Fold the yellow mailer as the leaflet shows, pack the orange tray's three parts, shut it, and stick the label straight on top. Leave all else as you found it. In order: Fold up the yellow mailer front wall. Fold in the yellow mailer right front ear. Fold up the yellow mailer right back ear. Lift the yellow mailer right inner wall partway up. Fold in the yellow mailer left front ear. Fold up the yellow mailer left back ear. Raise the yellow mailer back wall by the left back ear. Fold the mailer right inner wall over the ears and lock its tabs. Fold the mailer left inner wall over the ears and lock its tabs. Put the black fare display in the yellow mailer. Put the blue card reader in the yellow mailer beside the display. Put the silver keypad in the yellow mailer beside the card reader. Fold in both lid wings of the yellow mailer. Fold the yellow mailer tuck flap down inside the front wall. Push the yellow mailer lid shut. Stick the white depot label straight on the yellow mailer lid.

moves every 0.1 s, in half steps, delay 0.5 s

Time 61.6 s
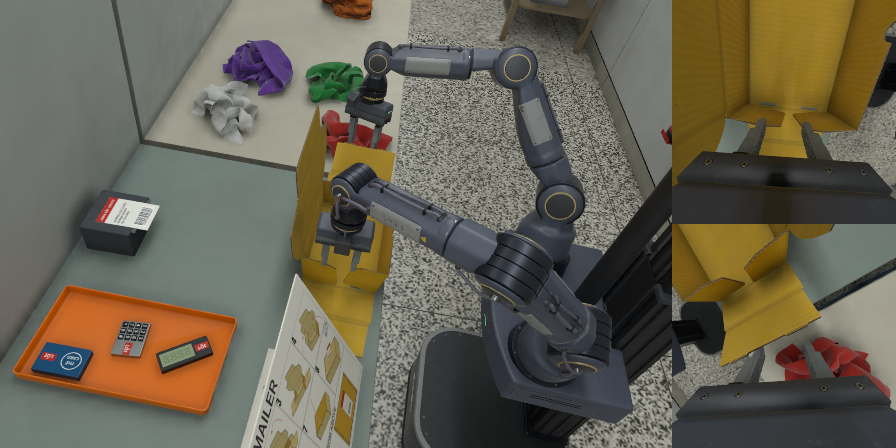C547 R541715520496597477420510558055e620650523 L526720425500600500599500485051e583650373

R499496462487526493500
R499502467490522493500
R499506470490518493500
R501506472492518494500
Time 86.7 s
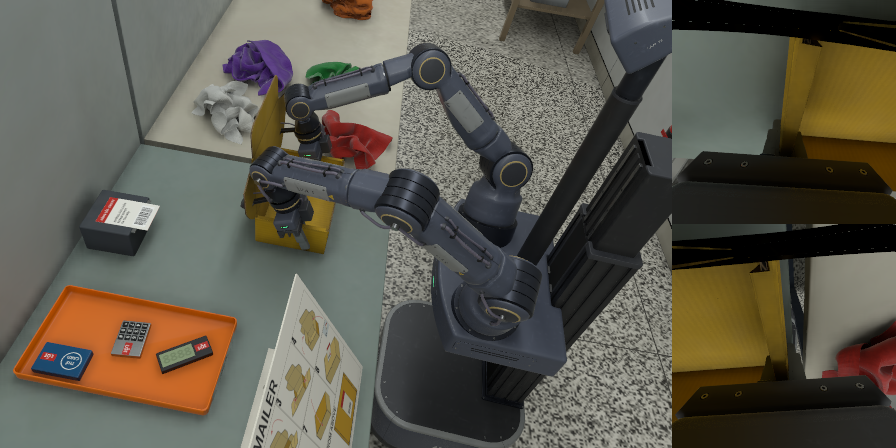C547 R518737512533594495516500599009e572656525 L509735450538592494516500599009e548656412

L507542499497498489508
hold
L511534497497498483500
hold
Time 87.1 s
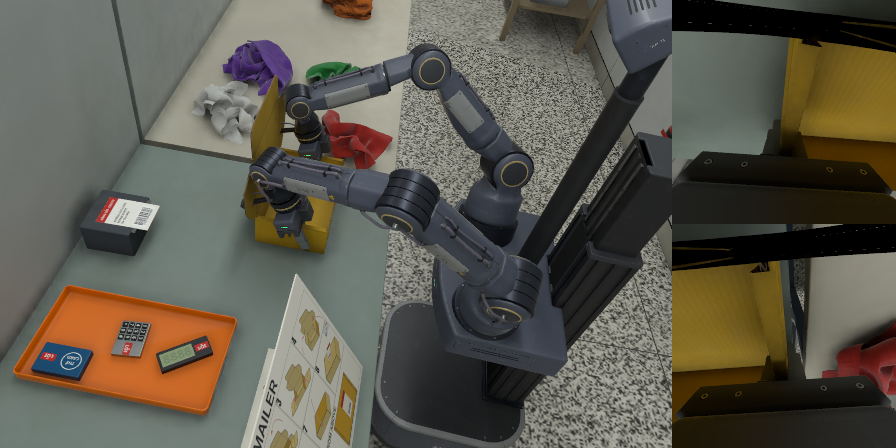C547 R518737512533594495516500599009e571656525 L509736450537592493516500599010e547657413

hold
hold
hold
R508510503500500492531 L510524499497498483536
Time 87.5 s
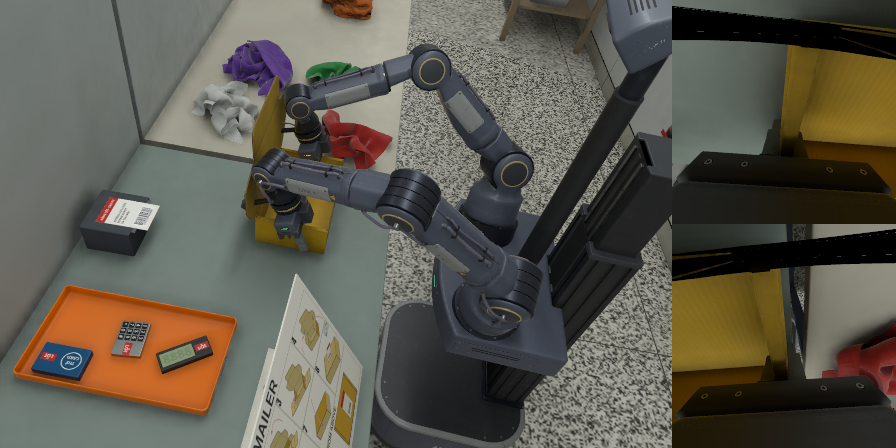C547 R518737512533594495516500599009e571656525 L508737450535593494516500599009e548656412

R507504502 L510516499497498486500
R508500500499500490500 L508508500499498487500
R508496500497500489500 L508500500499500490500
R507494499 L507496499
R504488499 L506486500499500493500
R509460497500502497500 L508458500500498500500
R514428497500502503500 L516424499501498504500
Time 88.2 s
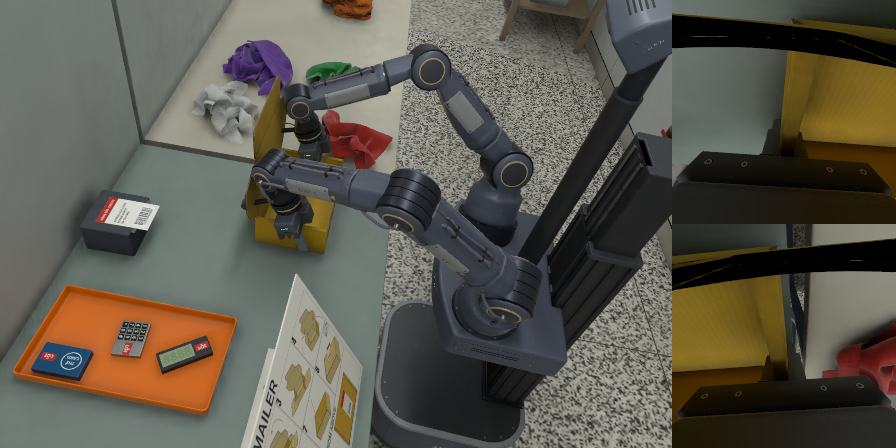C547 R518737512533594495516500599009e571656525 L508737450535593494516500599010e548656412

R518404496501500510500 L520400498503500509500
R523402500503500511500 L517400492501498513500
R539426521503500517500 L508430476501490518500
R559450544504500524500 L498460460502482526500
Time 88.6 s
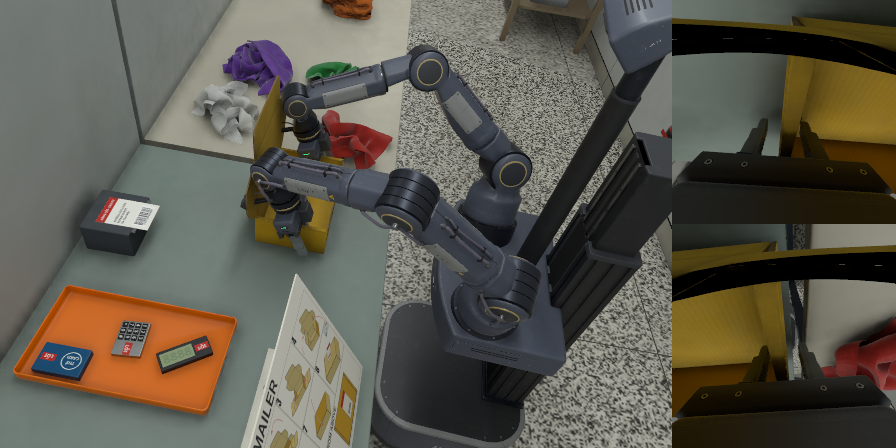C547 R518735512537593494516500599040e572656525 L508735450537593494516500599045e550655412

R574476557504500527500 L492486452501478530500
R579488565505500528500 L488496447501476530500
R579494565505500528500 L487500452501476527500
R577496565505500528500 L490500457501480524500
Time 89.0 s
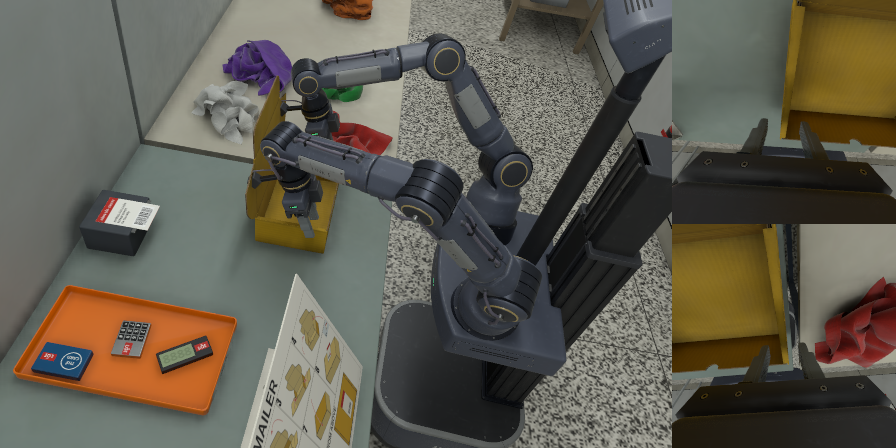C547 R522715512530595495516500599040e584644526 L511715449529596495514500599045e560644407

R565496554504500524500 L496500476500488514500
R549496539503500517500
R528498523501500510500 L499500499
hold
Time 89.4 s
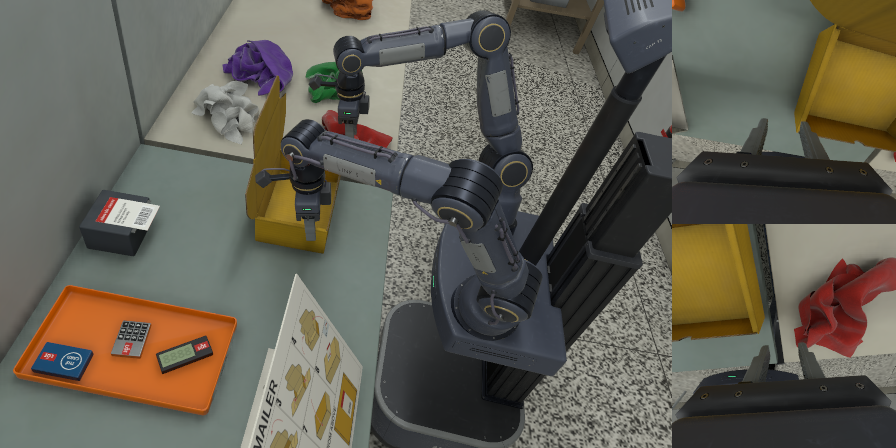C547 R538710525510600498516500599040e612633534 L509712438509600500497501600045e571637398

hold
hold
hold
hold
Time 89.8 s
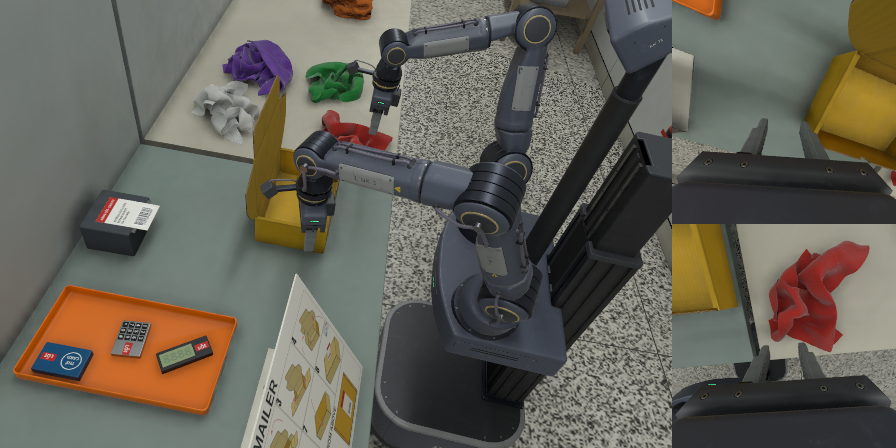C547 R550710535493600501516500599040e630631536 L508712434500600500489500599045e574636396

R503500500
L503498497
hold
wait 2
R503496500 L501496499
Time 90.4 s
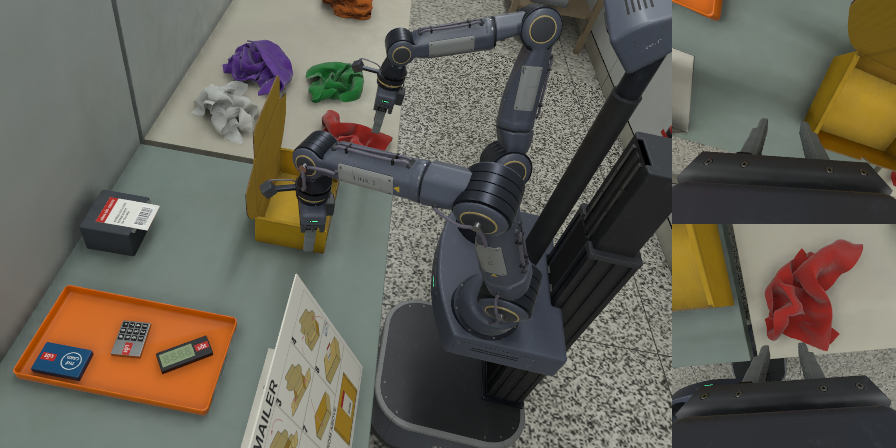C547 R551710536493600501516500599040e631631536 L508712434500600500490500599045e574636396

R503486500e499488501 L501488499e499490496
R501474499e497474500 L503474500e499476496
R501462499e497462500 L503462500e499464499
R501454499e500458500 L501452499e500458500
R503448500e500458500 L501448499e500458500
R503450500e500458500 L500450500e500458500
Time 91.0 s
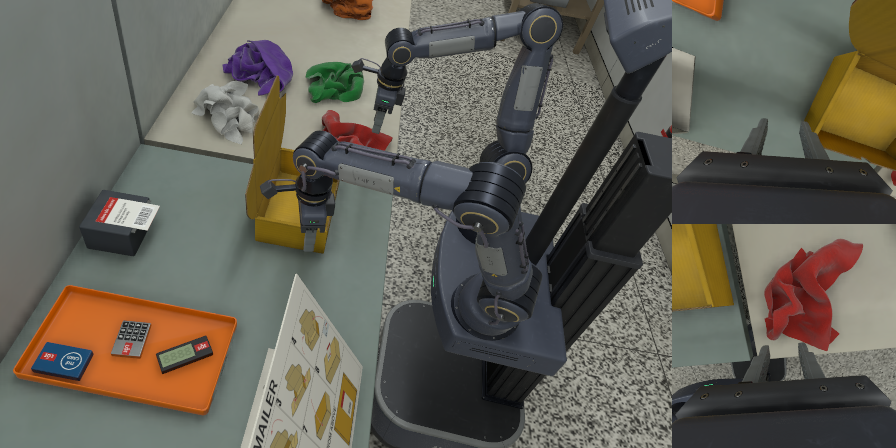C547 R551709536493600501516500599040e631630536 L508711434500600500490500599045e575635396

R503458500e497460500 L503458500e499460501
R501460499e497458500 L503460500e500460500
R501458499e497458500 L503458500e500458500
R501458499e497458500 L501458499e500458500
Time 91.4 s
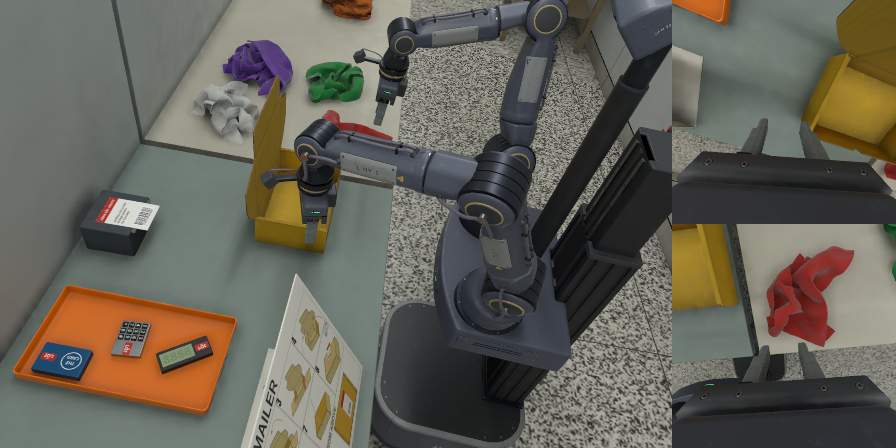C547 R551700536493600501516500599040e631621536 L508702434500600500490500599045e575627395

R501458499e497458500 L501458499e500458500
R501456499e497458500 L501458499e500460500
R503456500e499458501 L503458500e500458500
R503456500e499458501 L503456500e500458500
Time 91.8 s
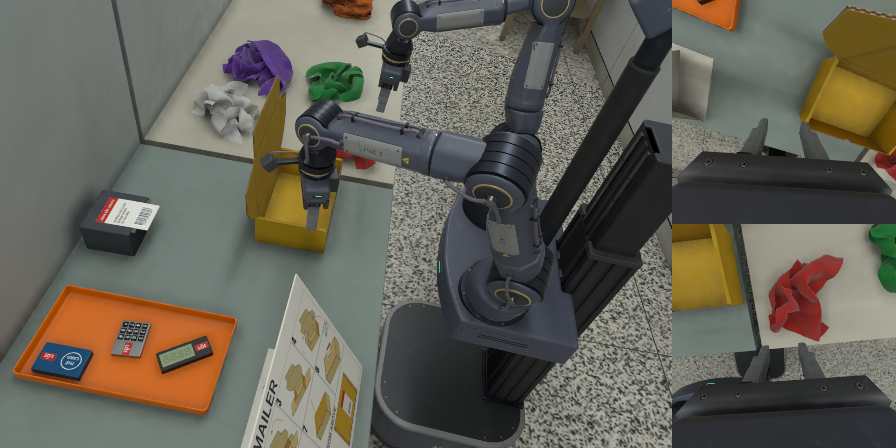C547 R551691536493600501516500599040e631612536 L508693434500600500490500599045e575618395

R503458500e497458500 L503456500e500458500
R501458499e497458500 L501458499e500458500
R501466499e496460499 L501466499e497460500
R503476500e494464500 L501476499e496466501
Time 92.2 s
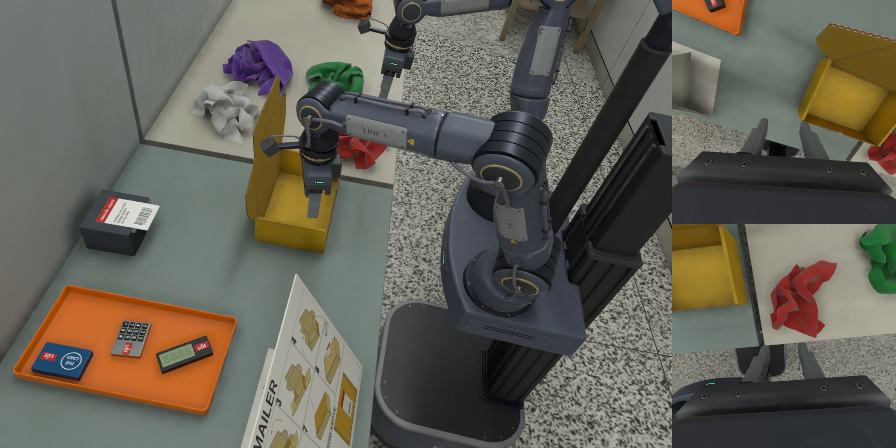C547 R551681536493600501516500599040e631603536 L508683434500600500490500599045e575609395

hold
hold
hold
R501496499
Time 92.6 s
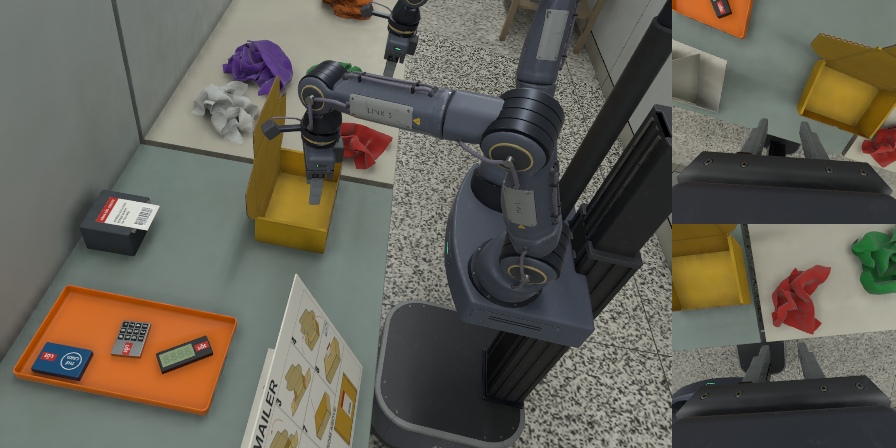C547 R551672536493600501516500599040e631594536 L508674434500600500490500599045e575600395

L503496500
hold
B499505494
B498515484
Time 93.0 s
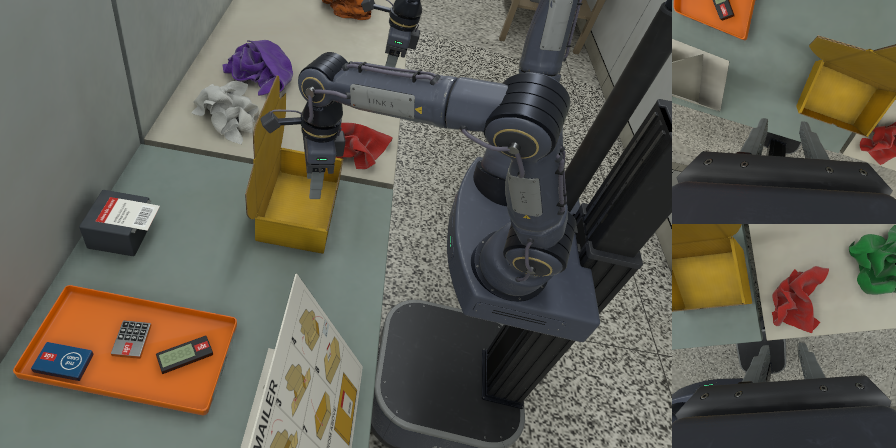C547 R551671536493600501516500599040e631592536 L508673434500600500490500599045e574597395

B496528472
B495539461
B494549451
B494555444
B494561438
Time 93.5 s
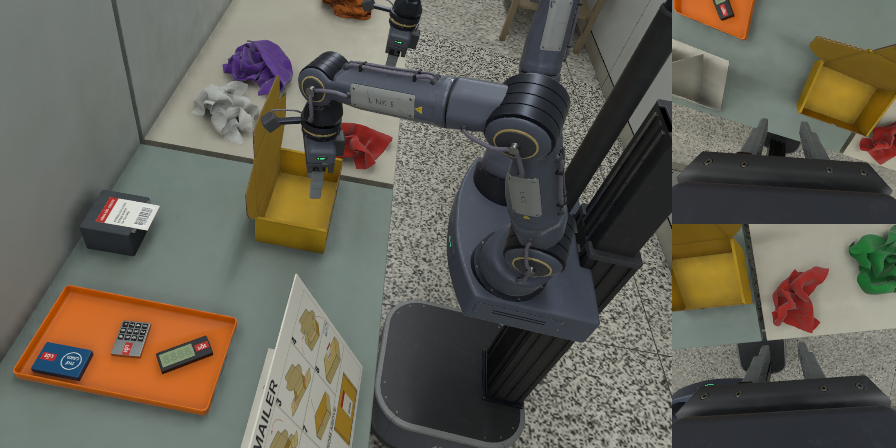C547 R552671536493600501517501598040e632592534 L508673435500600500491500600045e573597394

B494565434
B494564435
B494562436
B494558440
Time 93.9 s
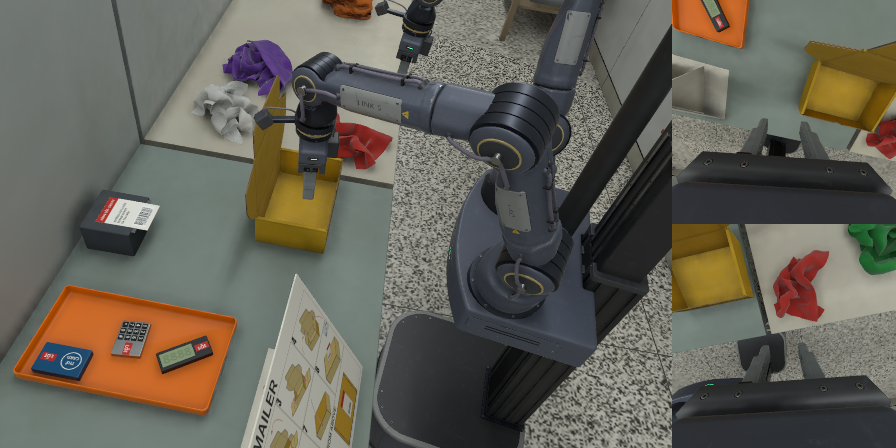C547 R561671528493600502529500596040e641592514 L504673432500600500503500600045e563597384

B494553446
B495545455
B496535464
B497524475
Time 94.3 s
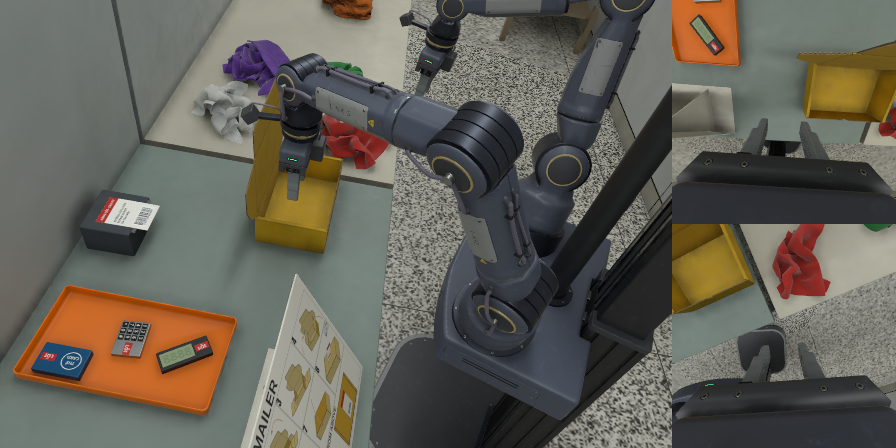C547 R572671514494600503548500588040e648592485 L498673431500600500523500597045e546597373

B498512487
R506500503500500500500
hold
hold
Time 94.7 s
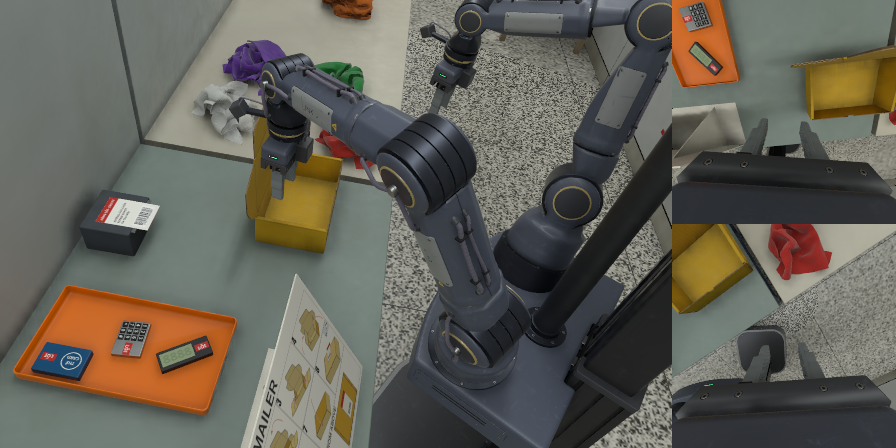C547 R579671501494600504561500579040e650592463 L493673431500600500538500593045e533597367

hold
L499502493500498500519
L484520471500488503500
L466542450500476506500
